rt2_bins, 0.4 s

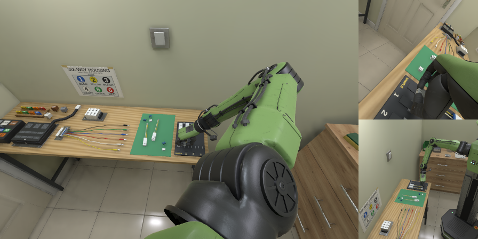R 315 -426 841, 6 5 -100, 79 61 7, 3, tips 17 34 106, 18 58 108, 7 45 63, -10 43 56. Head -55 48. Camera 95 -65 1509, 38 -55 -74, -82 -57 0

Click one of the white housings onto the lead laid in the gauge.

0 121 127 119 128 128 112 255 128 128 128 128 128 128 128 128 128 128 128 128 128 128
